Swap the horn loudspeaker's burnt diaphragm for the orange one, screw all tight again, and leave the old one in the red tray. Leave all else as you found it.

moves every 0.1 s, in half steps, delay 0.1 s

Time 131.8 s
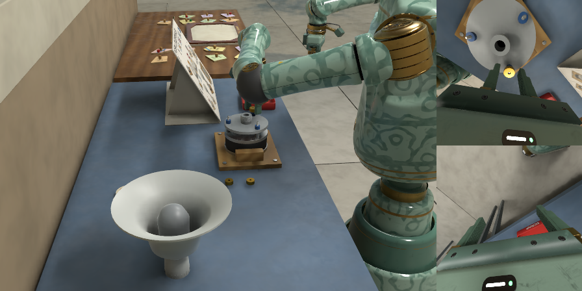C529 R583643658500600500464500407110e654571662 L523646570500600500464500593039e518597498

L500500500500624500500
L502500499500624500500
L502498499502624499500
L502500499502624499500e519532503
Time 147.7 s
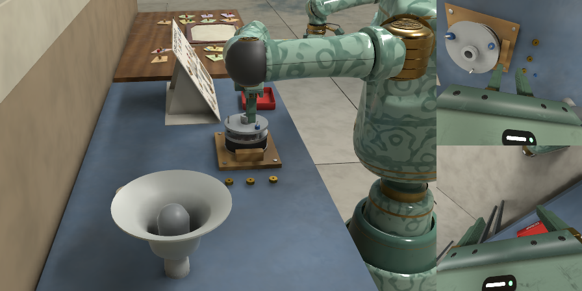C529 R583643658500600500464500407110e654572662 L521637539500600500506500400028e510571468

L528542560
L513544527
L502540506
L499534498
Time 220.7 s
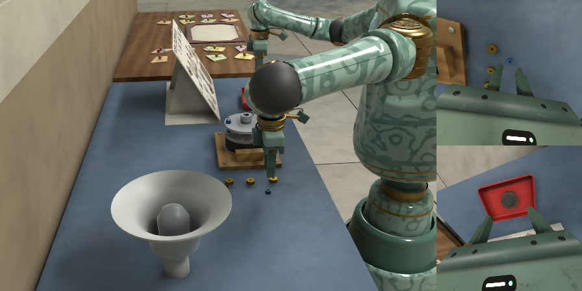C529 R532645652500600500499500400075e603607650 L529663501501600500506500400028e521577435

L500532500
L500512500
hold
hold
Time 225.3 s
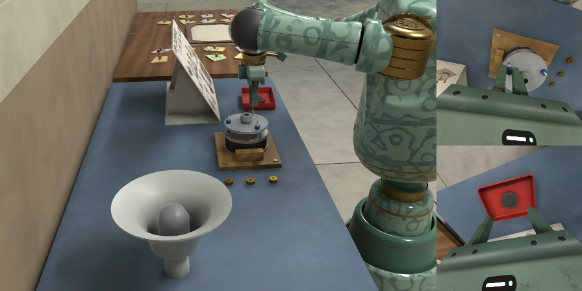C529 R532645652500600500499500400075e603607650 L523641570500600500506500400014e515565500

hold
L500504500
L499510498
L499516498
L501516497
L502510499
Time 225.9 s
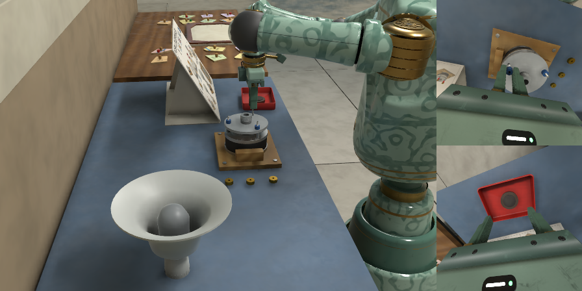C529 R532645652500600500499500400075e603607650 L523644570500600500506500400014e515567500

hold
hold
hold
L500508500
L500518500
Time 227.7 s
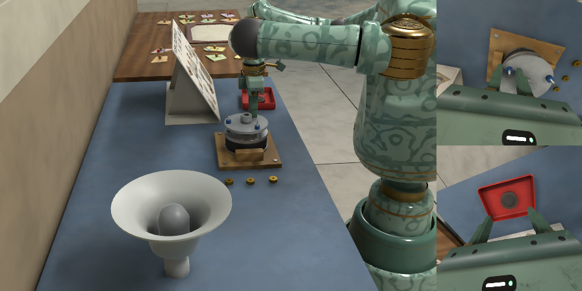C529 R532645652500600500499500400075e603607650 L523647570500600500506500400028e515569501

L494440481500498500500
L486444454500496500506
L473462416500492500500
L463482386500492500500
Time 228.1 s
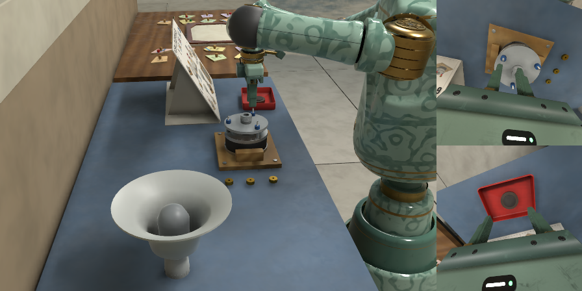C529 R532645652500600500499500400075e603607650 L519637561499600500509500400034e512561490

L459492374499492498500
L459498374499492498500e497504374
L459500374498494501500e507510372
L459512376498494501500e516512384
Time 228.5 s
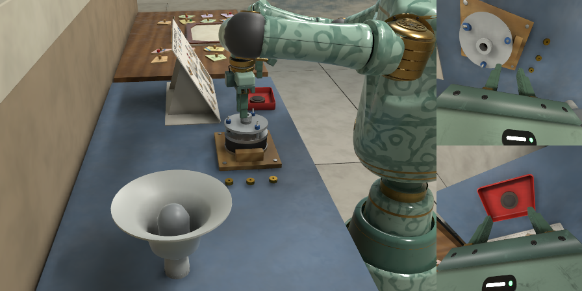C529 R532645652500600500499500400075e603607650 L511636535500600501514501401034e512561464

L462530384497492499500e522522392
L469562405497490499500e519540419
L477596432498490501500e513556452
L486610460498492501500e505558485
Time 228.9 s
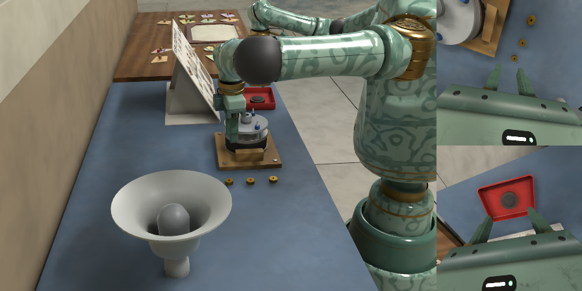C529 R532645652500600500499500400075e603607650 L504648515500600500521500402034e515569447

L494606479500494500500
L499586492500494500500
L499558498
L500532500
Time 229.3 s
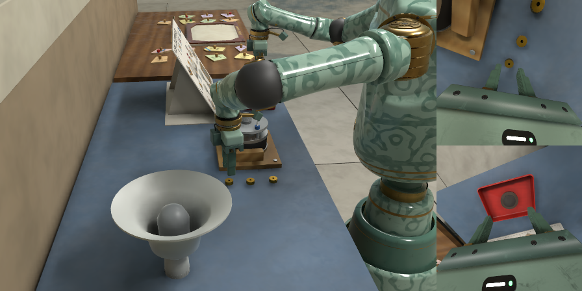C529 R532645652500600500499500400075e603607650 L503666512501600500524500403034e515579448

hold
hold
hold
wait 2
L502512499
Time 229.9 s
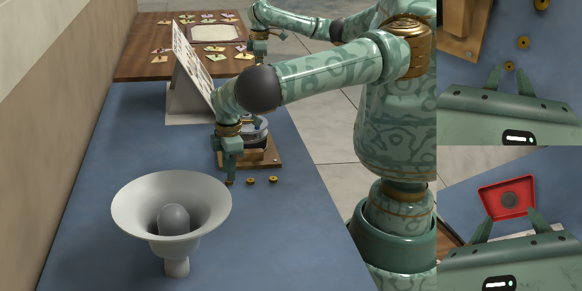C529 R532645652500600500499500400075e603607650 L503667512500600500524500403034e515580448

L503524501
L503528501
L500524500
L500516500
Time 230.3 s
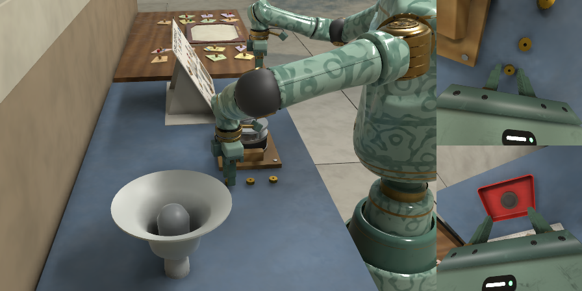C529 R532645652500600500499500400075e603607650 L503673512501600500524500403034e515583449

L500506500
hold
hold
L502498499501500502466
hold
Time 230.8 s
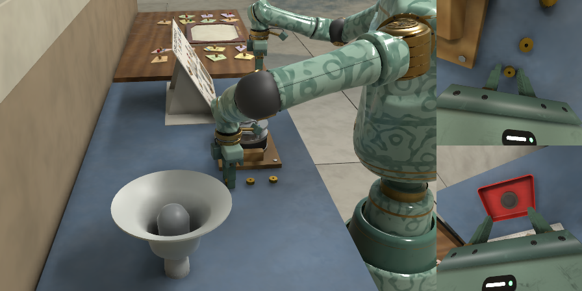C529 R532645652500600500499500400075e603607650 L503673513500600501524500403020e516583449

L502500499500500500500
hold
hold
hold
L500482500
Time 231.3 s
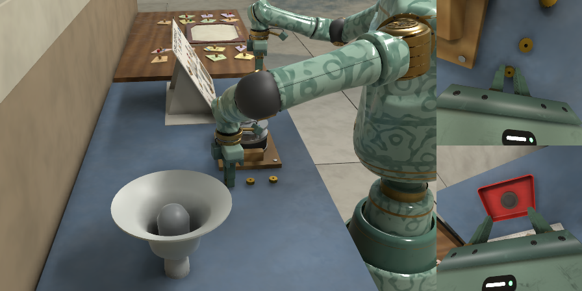C529 R532645652500600500499500400075e603607650 L503673512500600500524500403019e516583449

L500464500
L500446500500498500500
L503434501500492500500
L502412506500476500500
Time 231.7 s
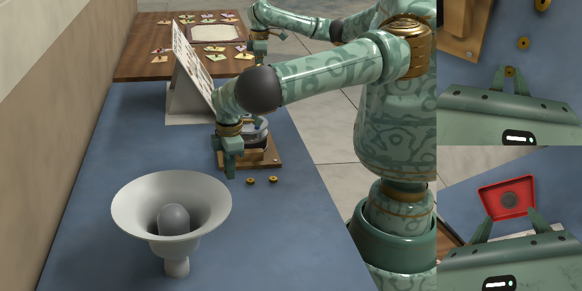C529 R532645652500600500499500400075e603607650 L503664513500600501526501404019e516578447

L501394513499460498500
L502386527499446498500
L503390546499440498500
L503418577499440498500
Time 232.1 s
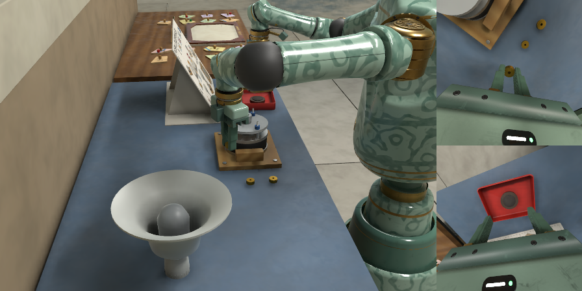C529 R532645652500600500499500400075e603607650 L503641518500600501558500419019e515565449

L501452601500442500500
L502480618500446500500
L505494625500448500500e497446639
Re500500500 L508508622502450499500e521414662
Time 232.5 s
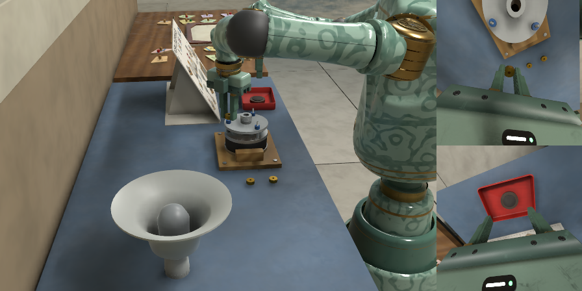C529 R532645652500600501499501400075e603607650 L504635541501600499585499448019e512555473

L503516611503450501500e544412665
L498524576503460501500e543448623
L497526540503472501500e530478576
L496520512503486501500
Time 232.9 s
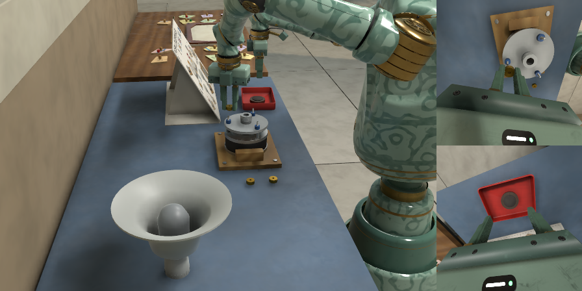C529 R532645652500600500499500400075e603607650 L504640557501600500597499475019e519543499

hold
hold
hold
hold
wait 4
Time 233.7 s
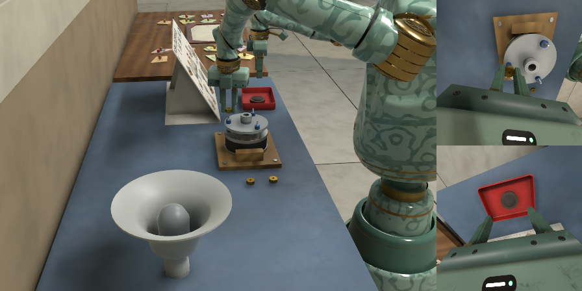C529 R532645652500600500499500400075e603607650 L504641558500600500597500477019e520543500

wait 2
L500502496
L499506492
L497512493
L499518496
L500520500
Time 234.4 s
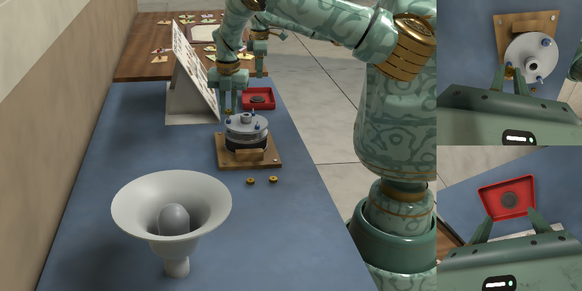C529 R532645652500600500499500400075e603607650 L503643557500600500597500477019e519545500

L502518499
L502512499
hold
hold
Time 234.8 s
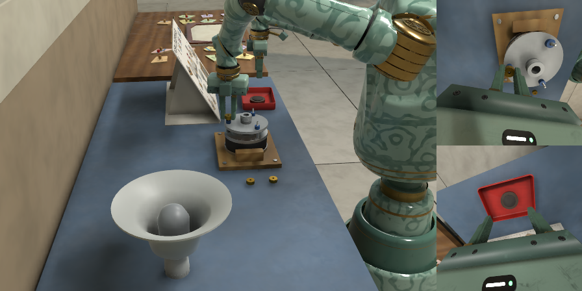C529 R532645652500600500499500400075e603607650 L503646557500600500597500477019e519546501

hold
L500502500500548500500
L500502500501596502500
L502502499501618502500e475546465
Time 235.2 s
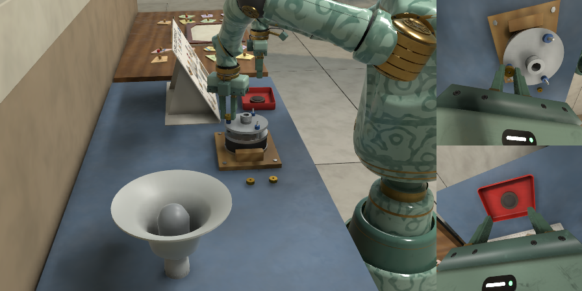C529 R532645652500600500499500400075e603607650 L503646557500600500585500447020e517549498

L499502498501620502500
L499502498501622502500
L499502498501622502500
L499502498501622502500
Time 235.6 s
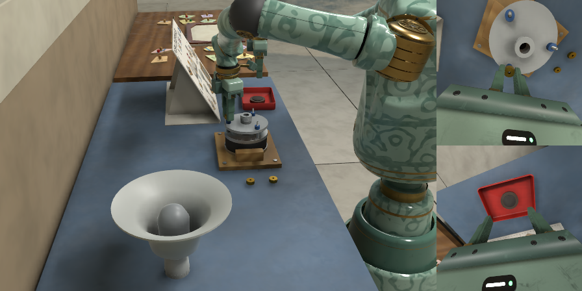C529 R532645652500600500499500400075e603607650 L504646557500600500514500401019e513558492

L500502500503622501500
L499500498503622501500
L499500498503622501500
L499500498501622502500
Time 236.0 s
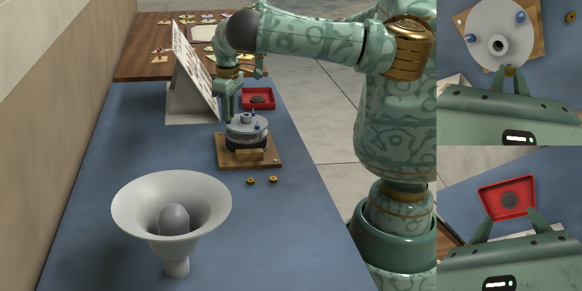C529 R532645652500600500499500400075e603607650 L504646557500600500434500425020e512565489

L499500498501622502500e498524490
L499500498500622500500
L499500498501620502500
L499500498501620502500
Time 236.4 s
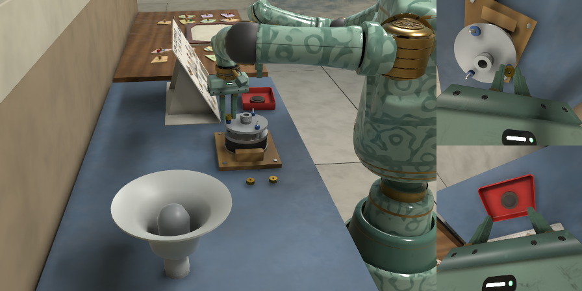C529 R532645652500600500499500400075e603607650 L504646557500600500400500503020e511571487

L499500498500620500500
L499500498501620502500
L499500498501620502500
L499500498501622502500
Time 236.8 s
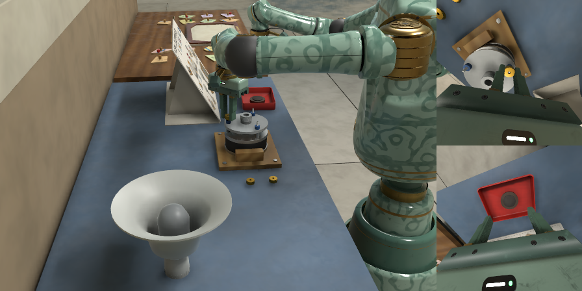C529 R532645652500600500499500400075e603607650 L504646557500600500438500578019e511577486

L499500498501622502500
L499500498501620502500
L499500498501620502500e503520497
L499500498502620499500
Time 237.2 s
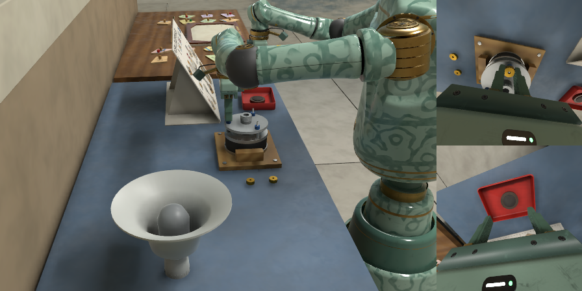C529 R532645652500600500499500400075e603607650 L504646557500600499520501598019e512582485

L500500500502620499500
L500500500503620501500
L500500500503622501500
L500498500503622501500
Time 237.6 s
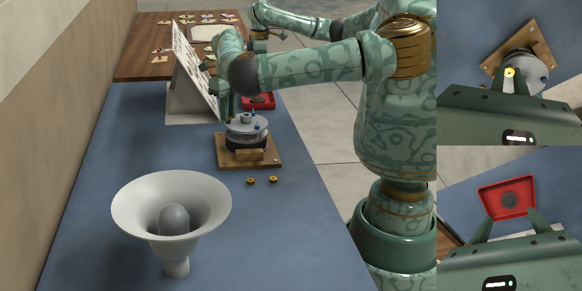C529 R532645652500600500499500400075e603607650 L504646557500600500588500548019e513588485

L500498500501620502500
L500498500500620500500
L500498500502614499500
L500498500503574501500
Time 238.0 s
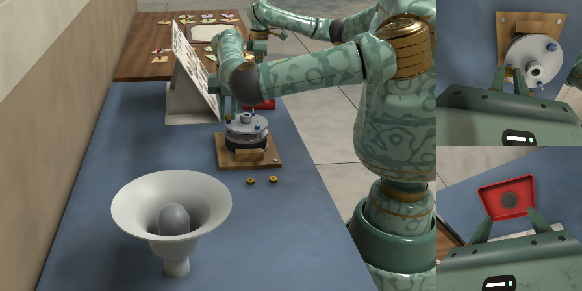C529 R532645652500600500499500400075e603607650 L504646558500600500594500466019e514592485

hold
L500498500500504500500
hold
hold
L500498500500500500519
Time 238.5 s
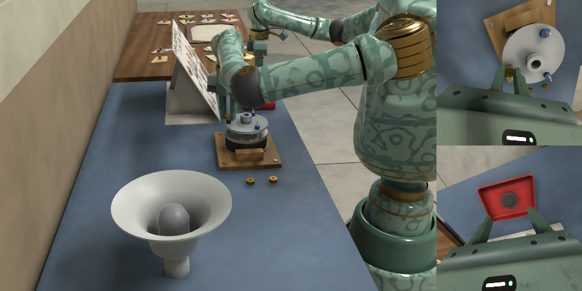C529 R532645652500600500499500400075e603607650 L504646558500600500589500454019e514593485

hold
hold
L502500499
L502500499500490500500
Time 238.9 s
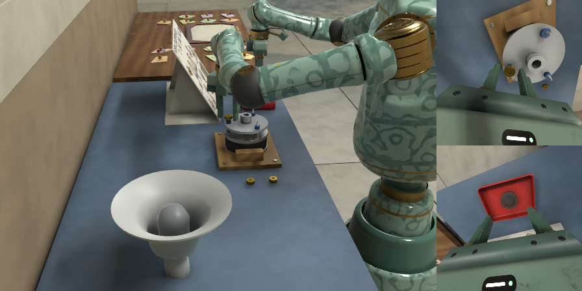C529 R532645652500600500499500400075e603607650 L504646558500600500589500454038e514593485

L502500499500450500500
L502498499500404500500
L499498498500380500500
L500498500500376500500
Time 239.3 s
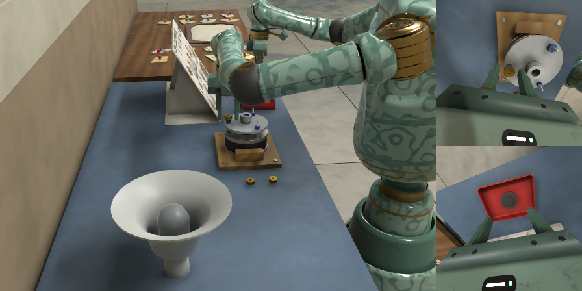C529 R532645652500600500499500400075e603607650 L504646557500600500600500509038e514590485

L502498499500376500500
L502500499500376500500
L502498499499376498500e493466503
L499498498499376498500
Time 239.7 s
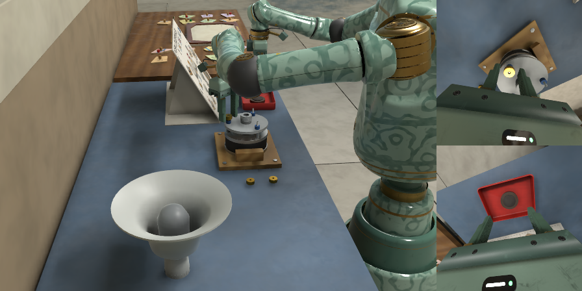C529 R532645652500600500499500400075e603607650 L504646557500600500555500584038e512585485

L500498500500376500500
L502498499500376500500
L502498499499376498500
L500498500499376498500
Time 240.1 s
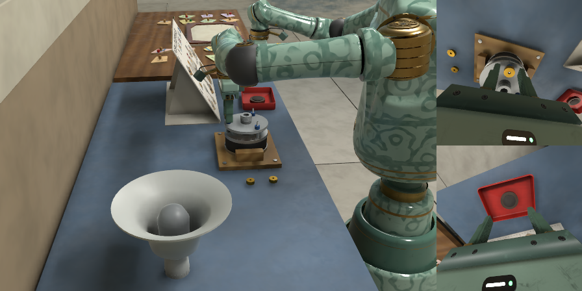C529 R532645652500600500499500400075e603607650 L504646557500600500469500595038e511579485

L502500499499376498500
L502498499498376501500
L502498499498376501500
L502498499500376500500
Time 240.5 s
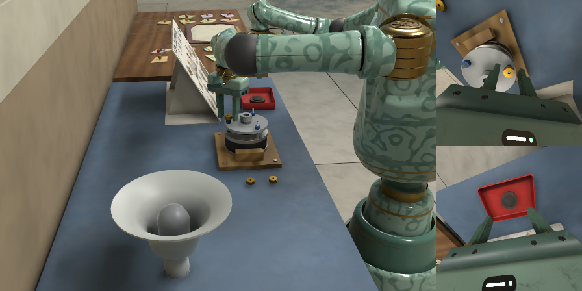C529 R532645652500600500499500400075e603607650 L504646557500600500406500535038e511573487

L499500498501376497500
L499500498499376498500
L500498500499374498500e503464512
L503498501500376500500
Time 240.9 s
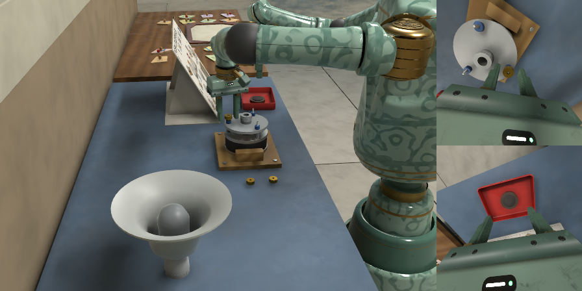C529 R532645652500600500499500400075e603607650 L503646557500600500414500448038e512567488

L502498499500376500500
L501498497499376498500
L500498500499376498500
L501498502500376500500
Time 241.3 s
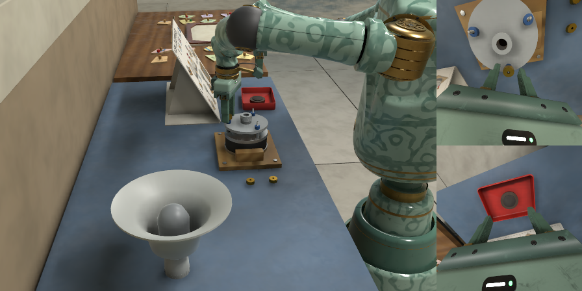C529 R532645652500600500499500400075e603607650 L503646557500600500487500401038e513561491

L502498499500376500500
L502498499499376498500e513462521
L502500499499376498500
L500498500500384500462
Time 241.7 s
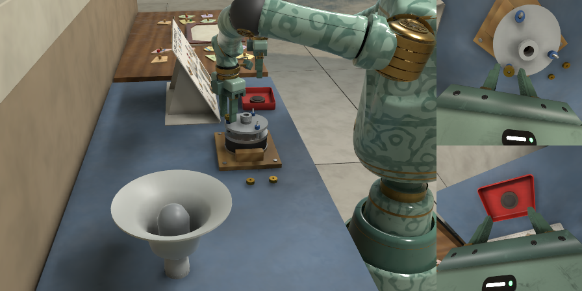C529 R532645652500600500499500400075e603607650 L503646557500600500569500428038e515553495

L502500499500426500500
L500498500500472500500
hold
L500498500500508500500
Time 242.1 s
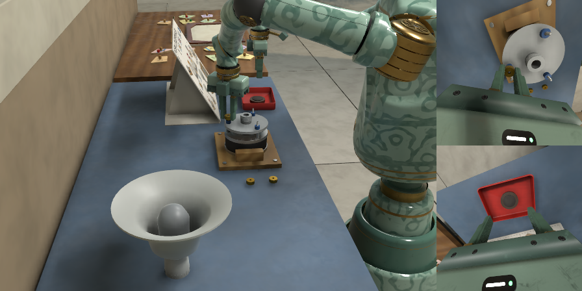C529 R532645652500600500499500400075e603607650 L503646557500600500589500455020e516551497

L502498499500550500500
L502498499500596500500
L502498499500620500500e487532479
L502498499501624502500
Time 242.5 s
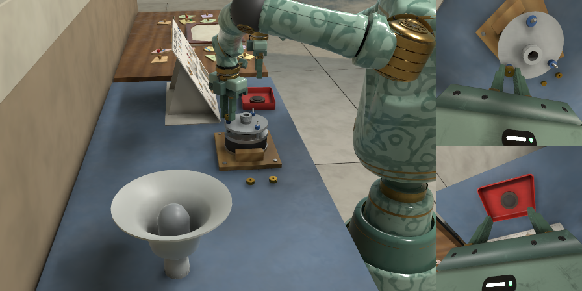C529 R532645652500600500499500400075e603607650 L503646557500600500551500414020e514555494

L501498497501624502500
L501498497502624499500
L501498497502624499500
L501498497502624499500
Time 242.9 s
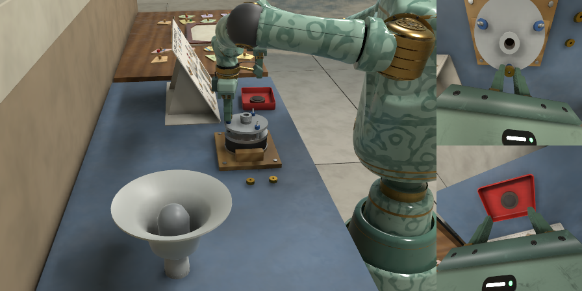C529 R532645652500600500499500400075e603607650 L504646557500600500464500407020e512563490

L501498497501624502500e496528489
L501498497501624502500
L501498497500624500500
L501498497500624500500
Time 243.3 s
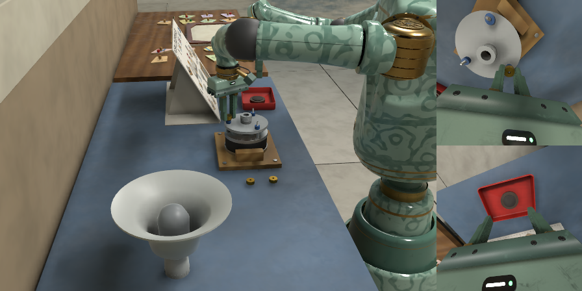C529 R532645652500600500499500400075e603607650 L504646557500600500405500469020e511569488

L501498497500626500500
L501498497500624500500e499524492
L499498498502624499500
L499498498503624501500
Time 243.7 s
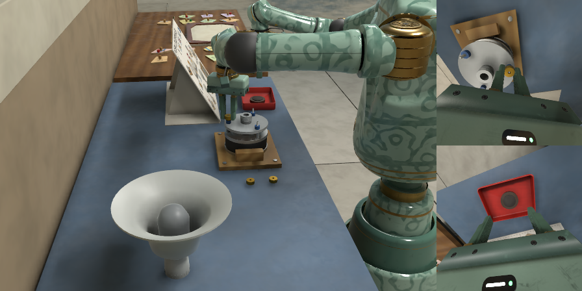C529 R532645652500600500499500400075e603607650 L504646557500600499417501555020e511575486

L499498498503624501500
L499498498501624502500
L499498498501624502500
L499498498501626502500e503520497
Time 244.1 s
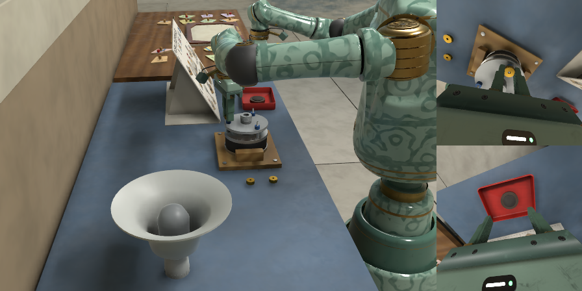C529 R532645652500600500499500400075e603607650 L504646557500600499491501600020e512582485

L499498498501626502500
L499498498503624501500
L500500500503624501500
L500500500503624501500
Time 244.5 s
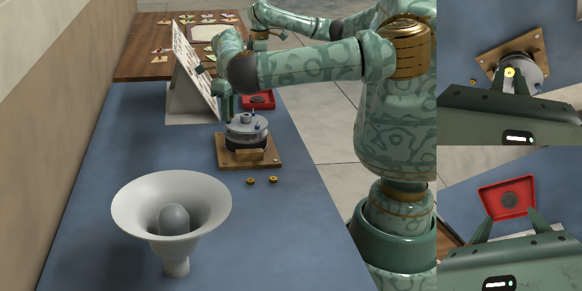C529 R532645652500600500499500400075e603607650 L504646557500600500573500569020e513586485

L500500500503624501500
L500500500503624501500
L500500500500626500500
L500500500500618500500
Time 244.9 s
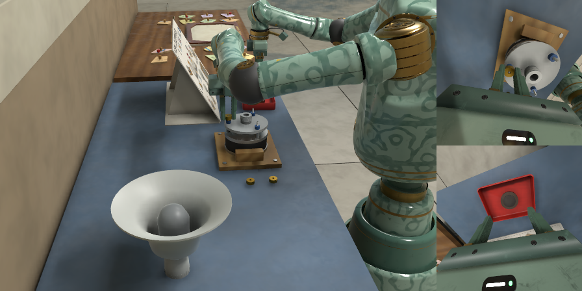C529 R532645652500600500499500400075e603607650 L504646557500600500599500486020e514592485

L500500500500576500500
hold
hold
hold
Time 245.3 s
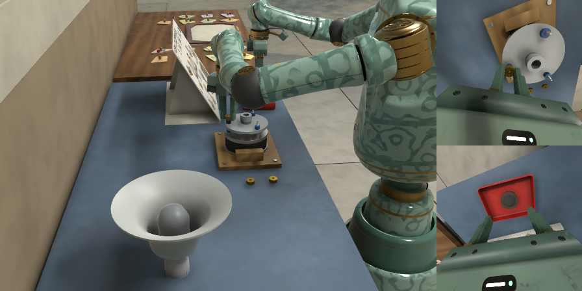C529 R532645652500600500499500400075e603607650 L504646558500600500589500454019e514594485

L500500500500500500519
hold
hold
L504498500
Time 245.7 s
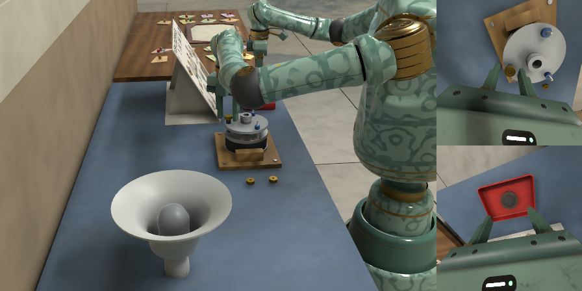C529 R532645652500600500499500400075e603607650 L504646558500600500589500454038e514594485

L504498500500472500500
L502498499500424500500
L499498498500390500500
L499498498500378500500
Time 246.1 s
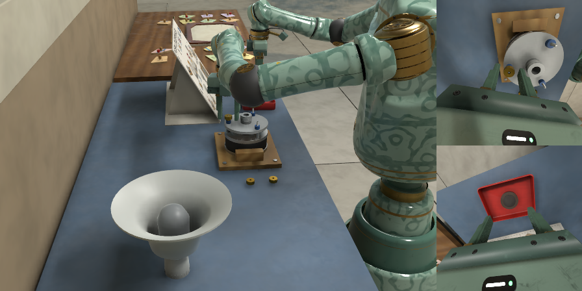C529 R532645652500600500499500400075e603607650 L504646557500600500600500498038e514591485

L502500499500376500500
L502498499500376500500
L502498499500376500500
L500498500500376500500
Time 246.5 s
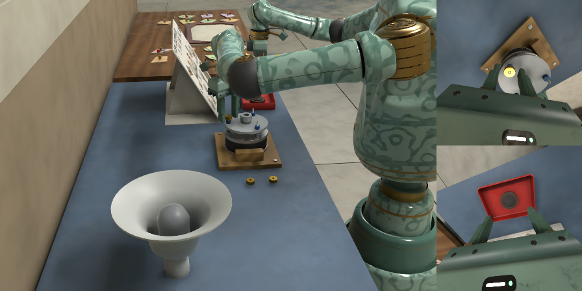C529 R532645652500600500499500400075e603607650 L504646557500600500564500577038e512586485

L500498500500374500500
L502500499499374498500e495468504
L502498499499376498500
L500498500500376500500
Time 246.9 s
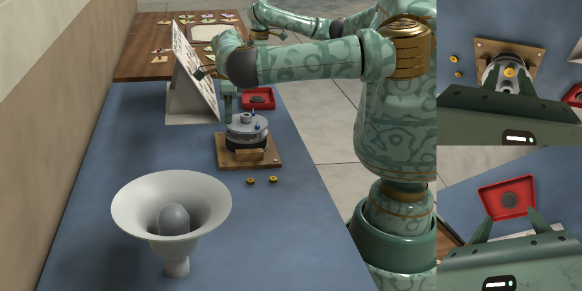C529 R532645652500600500499500400075e603607650 L504646557500600500480500598038e512580485

L500498500500376500500
L502498499499376498500
L502498499499376498500
L502498499500376500500
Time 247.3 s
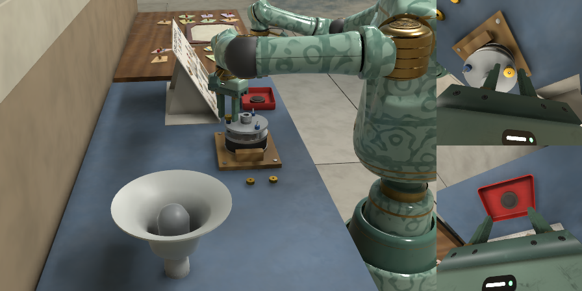C529 R532645652500600500499500400075e603607650 L504646557500600500411500545038e511575486

L502500499499376498500
L500498500499376498500
L499498498499376498500e502466510
L502498499499376498500
